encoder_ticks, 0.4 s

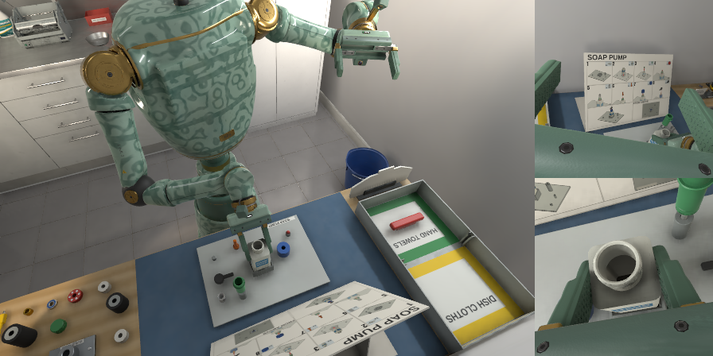R joints 26 19 -48 105 17 -105 -80, 508 -160 951, 70 -25 -66, -34 -94 0, 52. L joints 42 57 -14 127 -117 54 -6, 486 195 1335, 70 -70 -15, -70 -71 4, 110. Torso joints 433. Base. Camera 796 -340 1670, -51 39 -77, 64 77 -3
2338,2262,1505,3238,2246,859,1133,52,2523,2698,1887,3494,718,2664,1975,110,433,0,0,2048

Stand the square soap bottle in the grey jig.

2339,2261,1505,3234,2249,860,1132,69,2523,2698,1887,3493,718,2664,1975,110,433,0,0,2048
